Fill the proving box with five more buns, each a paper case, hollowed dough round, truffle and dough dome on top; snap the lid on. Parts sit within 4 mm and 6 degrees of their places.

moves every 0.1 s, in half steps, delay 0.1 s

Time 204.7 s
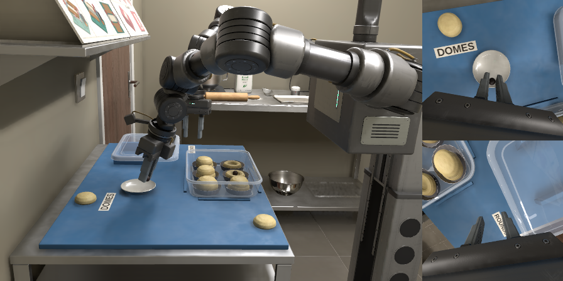C516 R485589563498600490403500523038e513493618 L460594484468594513537500593015e515505430

R456502545496544503500 L579458562500522500500e509456513
R455504547496542503500 L590482572500526500500
R452504548496542503500 L593492574500528500500
R453504546496542503500 L593500574500526500500
R453502546496544503500 L593500574500526500500
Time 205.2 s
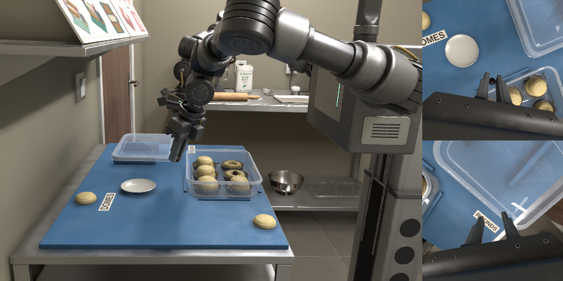C516 R474590574493599489417500556038e515497625 L479587499471594519554500584015e517496433

R454502544498544504500 L595500575501526498500
R455502547498544504500 L597500576501528498500e495486556
R455504547498542504500 L595500575500528500500
R455502547498542504500 L594500572500528500500
R455502547498542504500e499506502 L590500570501526498500
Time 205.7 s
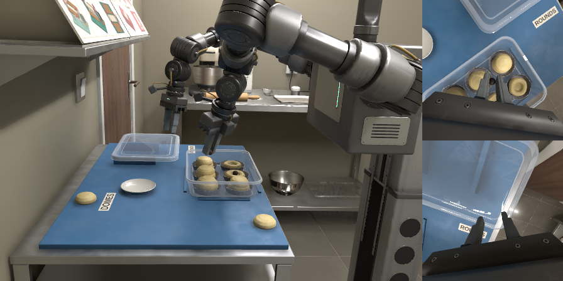C516 R463591585487599491443500582038e516501630 L502587517475594525572501570015e516493445

R453502546498544504500 L583502562501524498500
R452504548498544504500 L562514547500516500500
R454504549500542504500 L537526529500510500500
R457504548500540504500 L518542513
R460502541500538504500 L505548503
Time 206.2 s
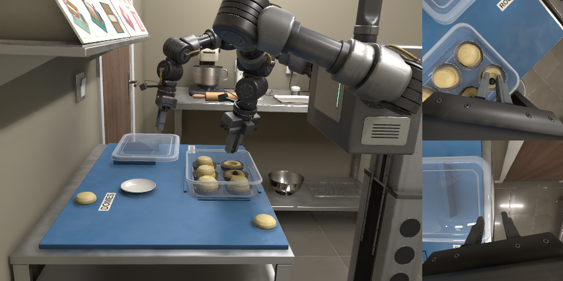C516 R452592597482598495475500597038e515503630 L518590529480594528581500558015e515493459

R469502532501530503500 L501546498
R480502519501520503500 L499534497500500500506
R490502511 L500520500
hold
R500498500500500500500
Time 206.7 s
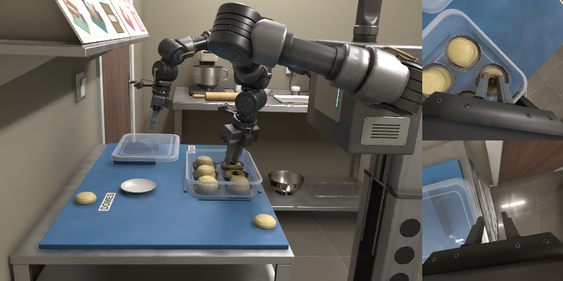C516 R446592603479598499494500600038e514506629 L518599529480594528581500558021e512501461

hold
hold
R500500500
hold
hold
L500484500
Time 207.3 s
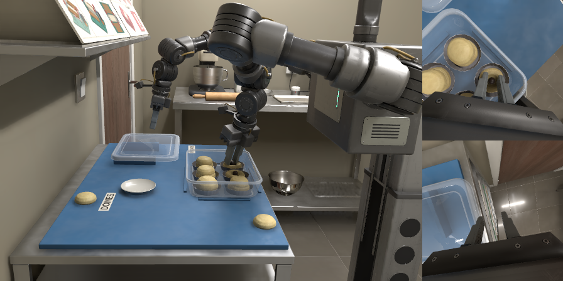C516 R446592603479598499494500600038e514506629 L518599529480594528581500558021e512502461

L502466496e510464494
L503448479497496496500
L507446457492492494538
L514460425486486489500
L517482400483482485500
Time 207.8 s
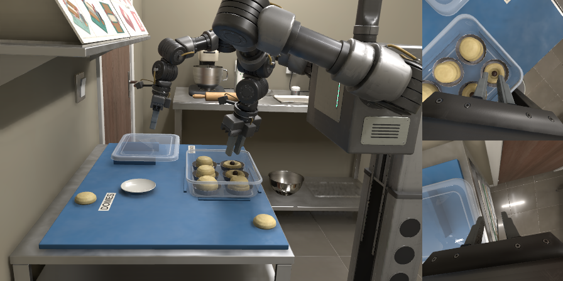C516 R446592603479598499494500600038e514506629 L519589524481595524579500561022e515493458

L518496384482478482500
L519500378480476481500e515478432
L521500379478478481500e517480433
L523500378479478479500e520484427
L524502381482478478500e520494421
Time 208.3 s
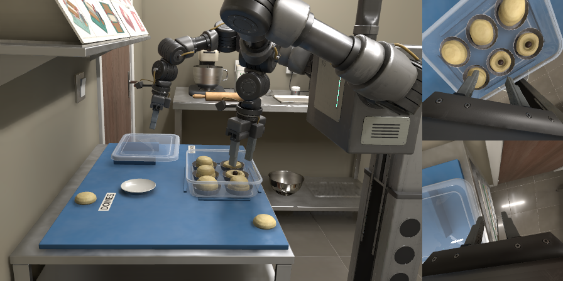C516 R446592603479598499494500600038e514506629 L523588496493600506567500574059e518487442

L523500382484476479500
L523500382484476477500
L524500381483476476500
L524500381484478477500
L523502382485478475500e537506423
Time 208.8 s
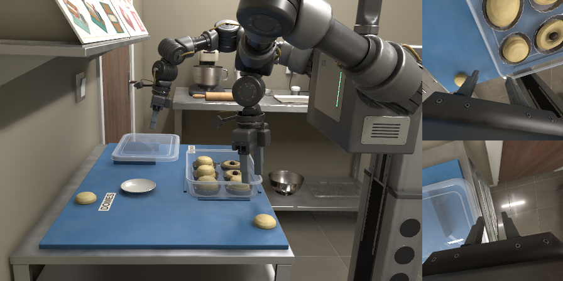C516 R446592603479598499494500600038e514506629 L529588468512599493551500586059e524487422

L523510389487478476500
L520516399489480477500
L517516424491484482500
L511512450494490488500
L505506476
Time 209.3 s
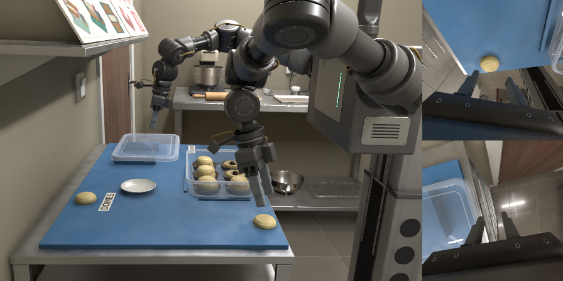C516 R446592603479598499494500600038e514506629 L534591444531594489536499593059e532491405

hold
hold
hold
hold
L501520498
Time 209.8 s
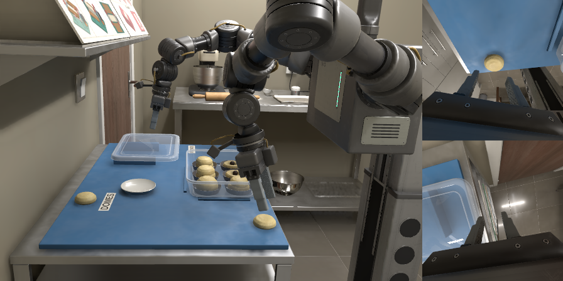C516 R446592603479598499494500600038e514506629 L534591442532594488535500594059e533492403

L501540498
L503554499
L500550500
L500538500
L500524500500500500484
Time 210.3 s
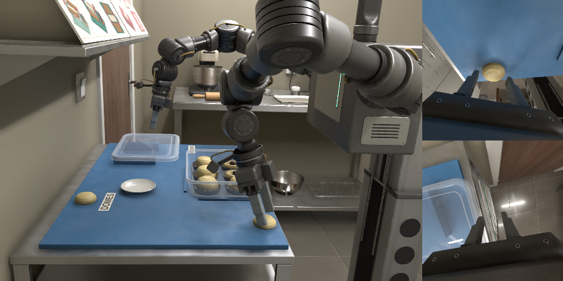C516 R446592603479598499494500600038e514506629 L534601442532594488536500593059e530499403

R502498501
L502504501
R500498500
hold
hold
hold
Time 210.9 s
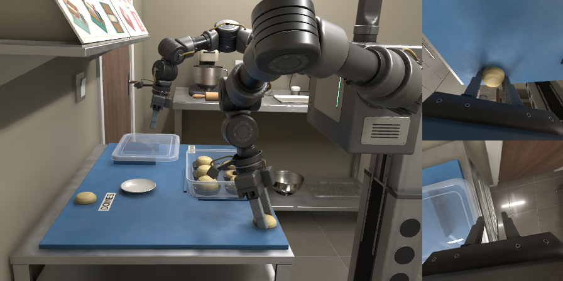C516 R446592603479598499494500600038e514506629 L534603442532594488536500593043e528501404

hold
L500496500
L500482500
L500464504
L497440521
L493426543
L486432575
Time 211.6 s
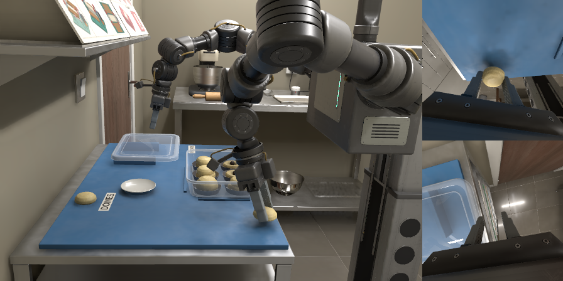C516 R446592603479598499494500600038e514506629 L534597443532594488535500594043e530497404

L480452601
L475476617
L474492623e452494608
L475500621500498500500e458500611
L477500622
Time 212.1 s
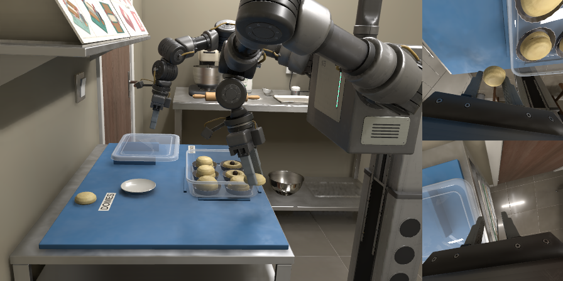C516 R446592603479598499494500600038e514506629 L529587466532594488536500593043e522490423

L478500620
L478498620
L477500613
L479502603
L485510577
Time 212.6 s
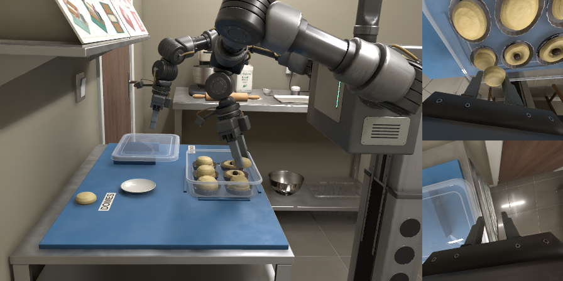C516 R446592603479598499494500600038e514506629 L524587495532594488535500594043e515492450

L490522548
R501498498 L495536520
L498544504e491526514
L501542498
L501532498500500500514
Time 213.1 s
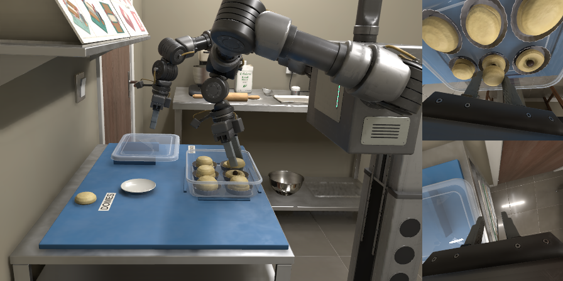C516 R446592603479598499494500600038e514506629 L521593507532594488535500594043e513497461

L500520500
hold
hold
hold
hold
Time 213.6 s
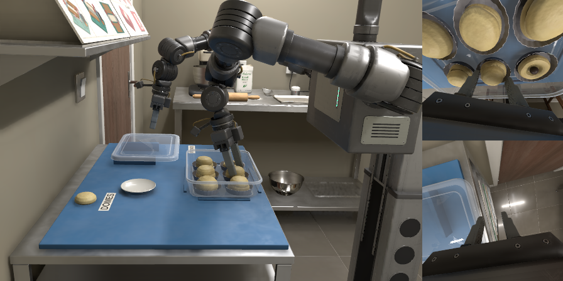C516 R446592603479598499494500600038e514505629 L521597507532594488535500594057e513500462

hold
L500482500
L498466499
L493452497501500503500
L482454491502502505500
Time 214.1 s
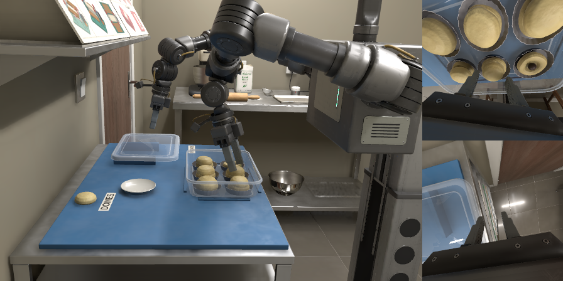C516 R446592603479598499494500600038e514505629 L521593507532594488535500594057e513498462

L455466478504504511500
L429486468507506517503
L405498457509508522500
L396502452510510525500
L390502451510510525500
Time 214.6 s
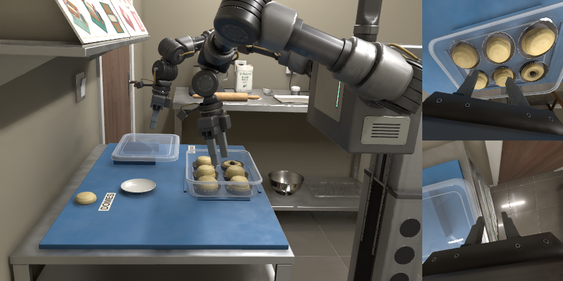C516 R446592603479598499494500600038e514505629 L506588500520598492539500592060e515491455

L392502452512510526500e506494461
L392502452512510526500
L392500452512510526500
L392500452512510526500
L392500452514510527500
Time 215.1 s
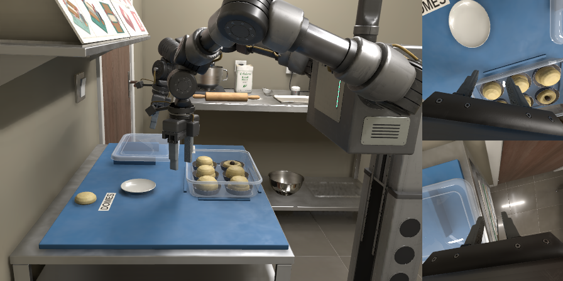C516 R446592603479598499494500600038e514506629 L480588489499600501547500588060e516491445

L390504451515510525500
L391508454515510525500e495538455
L391510454515510525500e493546459
L391510454515510525500
L391510454515510525500
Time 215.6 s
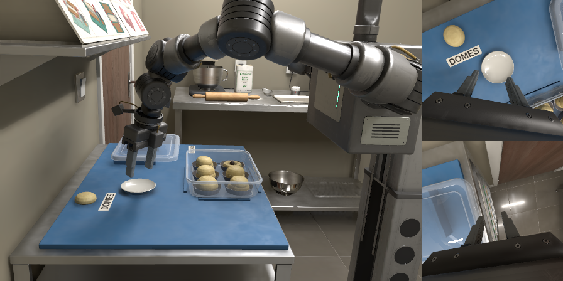C516 R446592603479598499494500600038e514505629 L454590477480597513554500584060e515498435

L393510455516510523500
L398508458516510523500e490562484
L406508461516508521500
L428506470512506517500
L453504482508504511500
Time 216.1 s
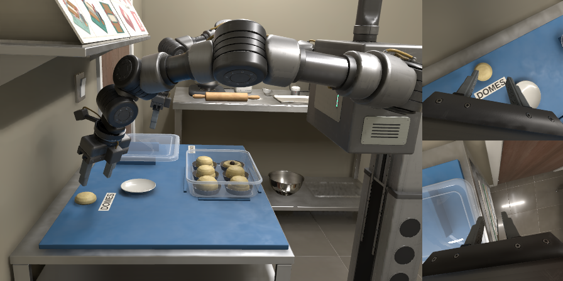C516 R446592603479598499494500600038e514505629 L429592467465590527561500580060e513511431

L477500493
L492500498503500504500
L499500502
hold
hold
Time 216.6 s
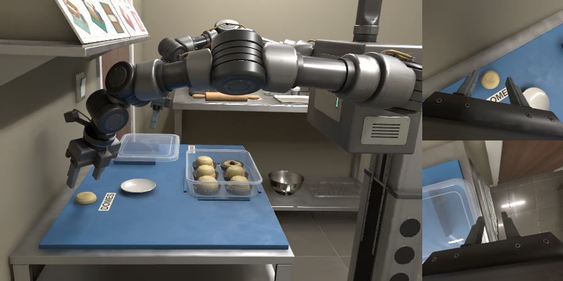C516 R446592603479598499494500600038e514505629 L425592465462587530562500579060e513515432

L502518501
L502536501
L502550501
L498548499
L500538500
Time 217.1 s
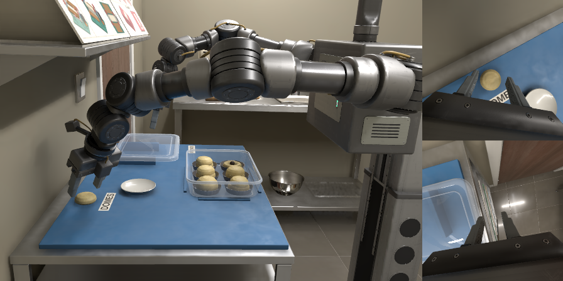C516 R446592603479598499494500600038e514505629 L425599465462587530562500579060e512518432

L500522500500500500483
R502498501 L502510501
hold
R500498500
hold
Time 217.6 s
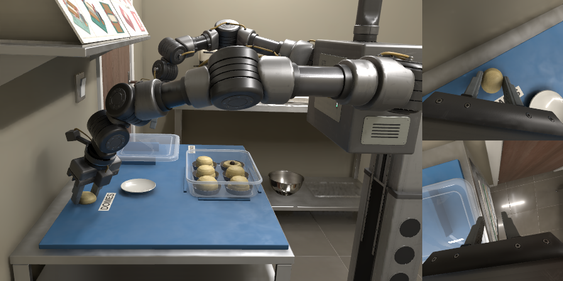C516 R446592603479598499494500600038e514505629 L425603465462587530562500579043e512522433

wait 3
L500498500
L500486500
L504468502
L517450510
L537444525500502500500
L563454544
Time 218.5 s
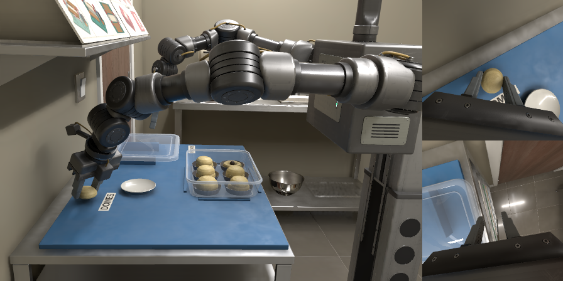C516 R446592603479598499494500600038e514505629 L426598466462587530562500579043e512518431

L585468559500504500500
L597480567500504500500
L600482568500504500500
L602482569501504498500
L602482569501504498500e510468494
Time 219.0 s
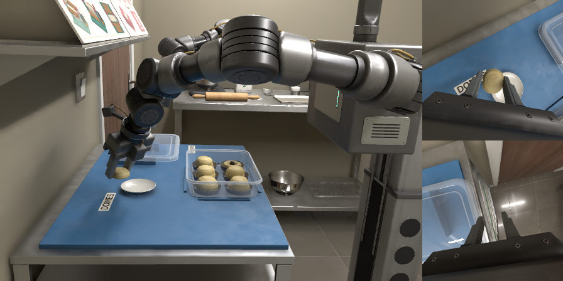C516 R446592603479598499494500600038e514505629 L445590479462587531563501577043e517508421

L603482572501504498500e507466503
L604486570
L603490572500504500500
L601494571500506500500
L599500570
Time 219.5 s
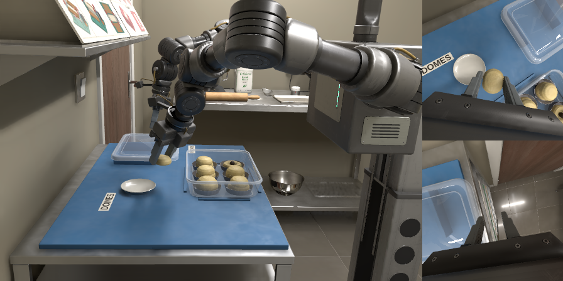C516 R446592603479598499494500600038e514505629 L470586496463587532565500576043e519501422

L600502568499504497500e487480554
L601500571501504498500e487476563
L602500569e488474576
L602500569500504500500
L602500569498504499500
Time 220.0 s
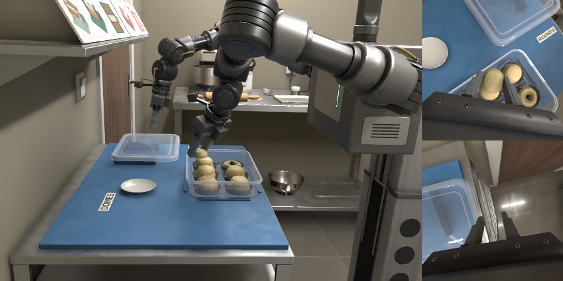C516 R446592603479598499494500600038e514505629 L494586512464587533568500573043e516496435

L595500566500504500500
L585502559500504500500
L563510544
L542520529
L519536511e492526531
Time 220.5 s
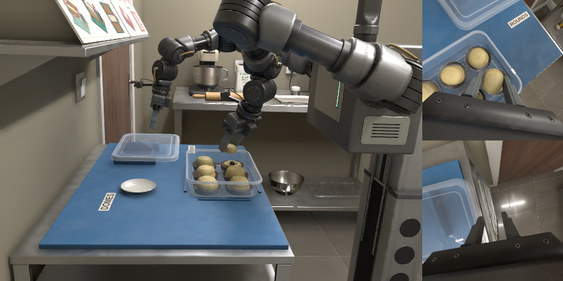C516 R446592603479598499494500600038e514505629 L515587527465587534570501571043e515492458

L505546503e488538516
L500542500e488534506
L501534498501500498514e492528503
Le496516500
hold
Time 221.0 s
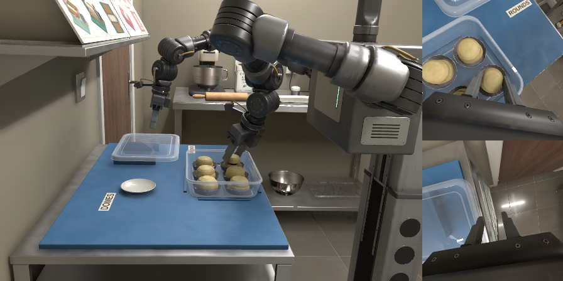C516 R446592603479598499494500600038e514505629 L518596529465587534570500571043e513499464

L500500500
hold
hold
hold
hold
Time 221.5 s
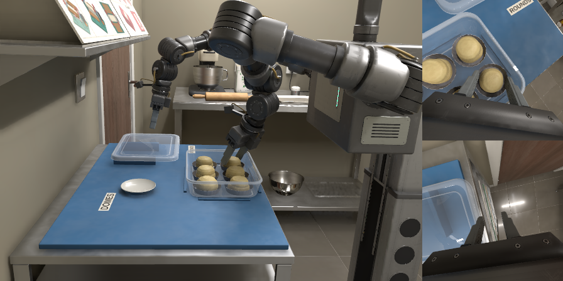C516 R446592603479598499494500600038e514505629 L518597529466587534570500571057e513500463

L500484500
L500468500
L498452499
L495452497498498499500
L477466493496492498500
L453484491497484496483
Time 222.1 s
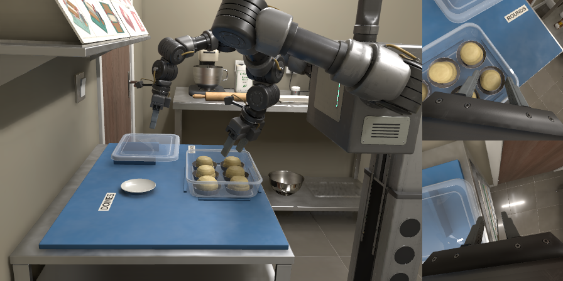C516 R446592603479598499494500600038e514505629 L517589529466588534570500571057e515493462

L427496485495474496500
L409500483495468493500e501500489
L401500479494464490500e501500494
L399500480495462491500
L400500478495462491500
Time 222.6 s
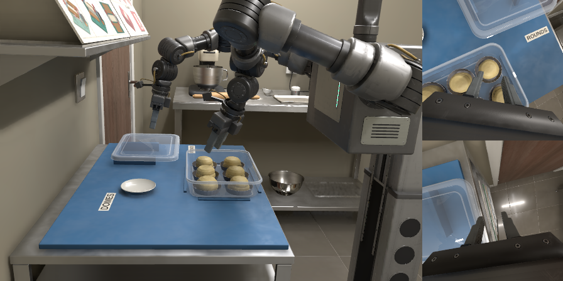C516 R446592603479598499494500600038e514505629 L500588525464590523554500584040e515492459

L399502480495464491500
L400500478495464491500
L399500480495464491500
L400502481498462490500
L404504483498464490500
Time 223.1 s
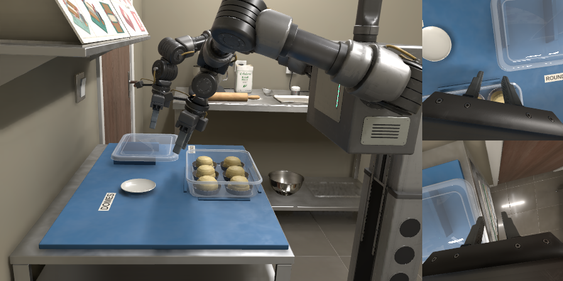C516 R446592603479598499494500600038e514505629 L476588520467594508525500597040e514496461

L405512481500464491500
L412516484499468493500
L433518488500474496500
L455512492499484497500
L478506496500492500500
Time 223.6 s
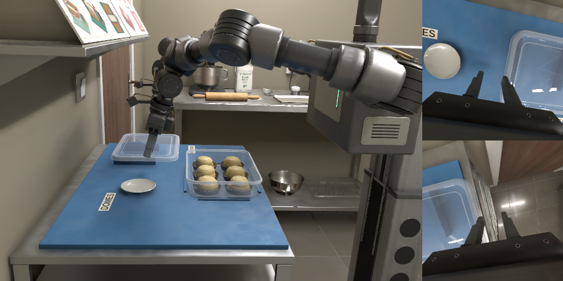C516 R446592603479598499494500600038e514505629 L454591516474597500498500600040e513505473

hold
hold
hold
hold
R500516500 L500516500
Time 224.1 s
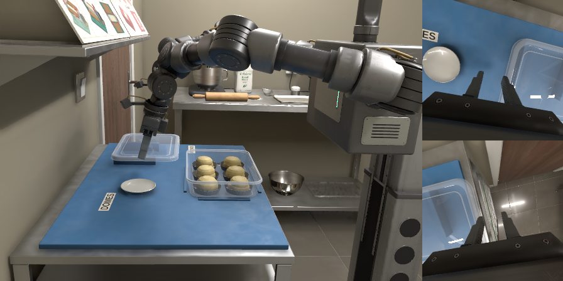C516 R446592603479598499494500600038e514505629 L452591516474597499494500600040e513507476

R501530498 L500530500
R501534498 L500536500
R499524497 L499526502
R501512494 L499514506
R503504490 L502504510
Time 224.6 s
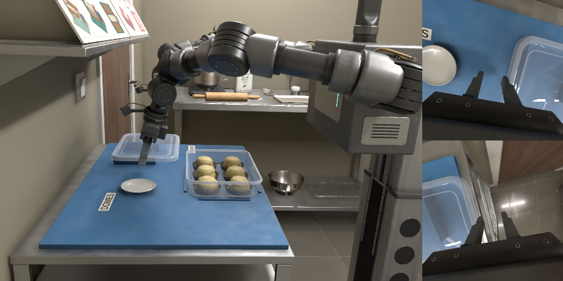C516 R446597603479598499494500600038e513509628 L451597516474597499494500600040e512511476

R502500487 L501498512
R502498487 L501496512
R501484489500500500503 L499484511
R501466489498500499503 L501468512
R502448487 L503450508
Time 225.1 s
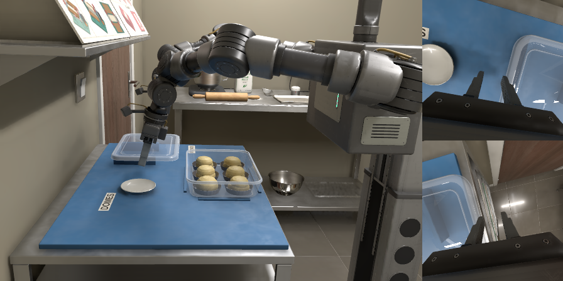C516 R447597602479598500494499600037e513509628 L451597517474597498494501600039e513512479

R508442484497498501500 L508444506e507456495
R524456469 L524458492
R540476453 L543476474
R564492431e509482509 L567492453
R580496417e508482506 L583496438
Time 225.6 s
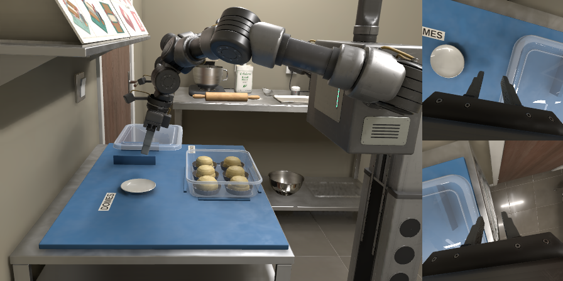C516 R450588599479598500495499600039e515503629 L455588514474596497493501600039e513502473

R592496407 L594496430
R596496406 L597496427
R595496408 L596496429
R595498408 L596498429
R593498407 L594500430504500497500e523480411
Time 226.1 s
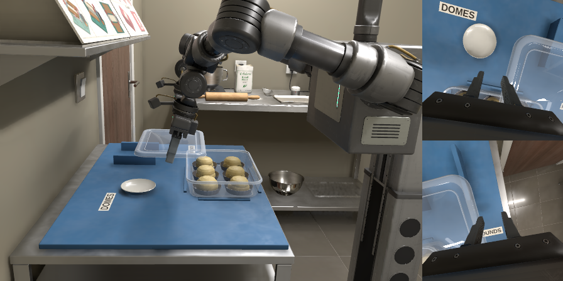C516 R471587580479598501494498600039e515499628 L476587496473596497494501600039e514496446

R594496406 L595498428
R595496404e481478438 L596498426
R596498406e480478426 L596498429
R592500411e481480420 L592498433
R584500418 L585500439
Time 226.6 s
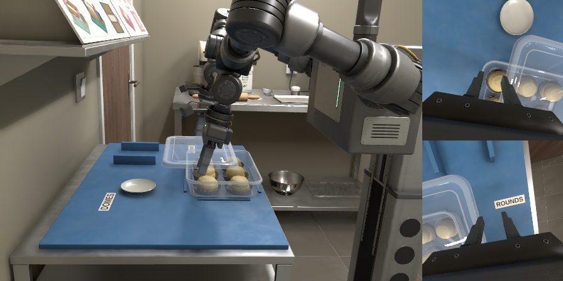C516 R493587561479598501494498600039e511495615 L498587476474596497493501600038e521492425

R565504434 L564504455
R543506452 L542508473
R520506472 L521508493
R508504484
hold
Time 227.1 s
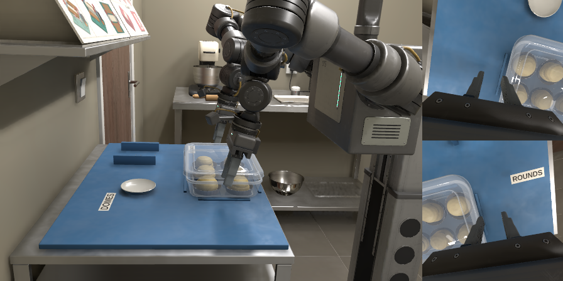C516 R507589549479598501494498600039e508493600 L512588464474596497493501600039e526492415

hold
R501498489496498500500
hold
R501498489 L499498511
hold
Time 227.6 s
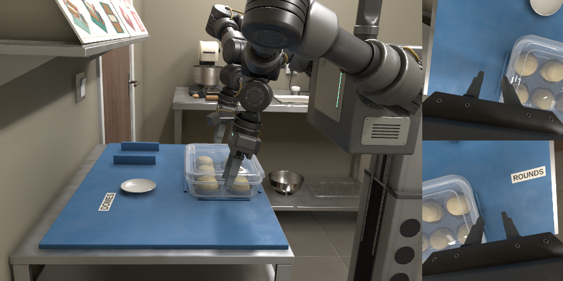C516 R507589549479598501494498600039e508494600 L512589464474597497493502600039e525492415

R501502489 L499502511
R501510489 L499510511
R501514489 L499516511
R501514489 L499514511
R501510489 L499510511
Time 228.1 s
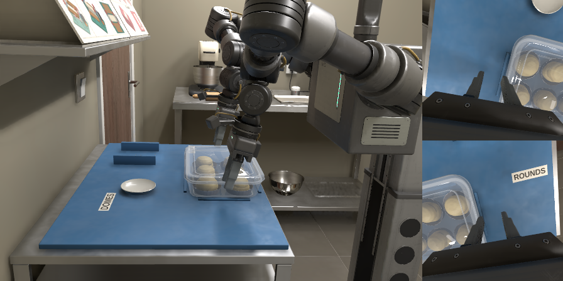C516 R507591549480598501494498600039e507495600 L512591464474597497493502600038e525493415

R501506489 L501506512
R501502494 L502504505
R500500504 L502502496
R501494507 L502494492
R501484507 L502482492
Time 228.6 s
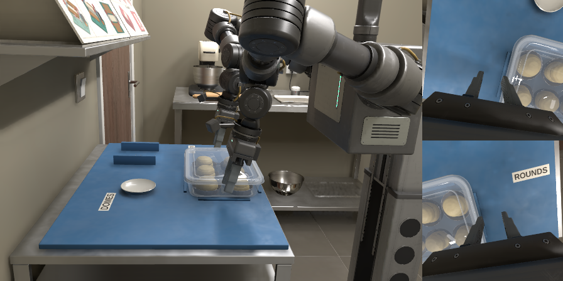C516 R507592549479598500493499600040e507497601 L512592464474597498493501600040e524495414

R499474497 L499474502
R499474484 L498476514501500498500
R498482459 L492484540500500496500e487476540
R496492429 L486492571499500493500
R496500416499500497500 L484500583500500491500
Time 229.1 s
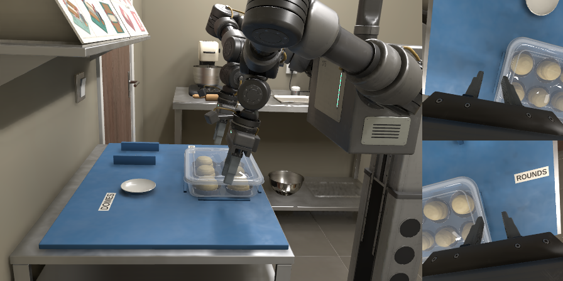C516 R506587545479598499493500600040e508493600 L511588468476597498493500600040e526491414

R496504429 L488502572502500492500
R499508455e499502455 L493508543
R501514479 L498514519
R503518495 L502520505
R500518500 L502518501
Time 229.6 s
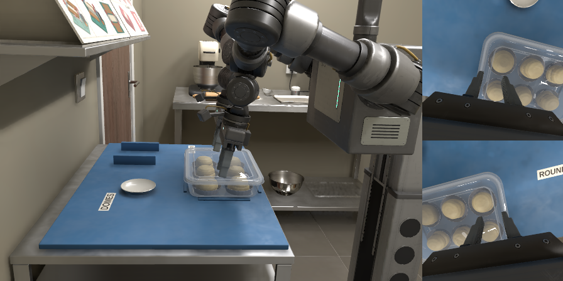C516 R506590532480598499493500600040e507494586 L509589480480598499493500600040e520492428

R497514501 L500516500
R497516501 L500516500
R497518501 L498518499
hold
hold
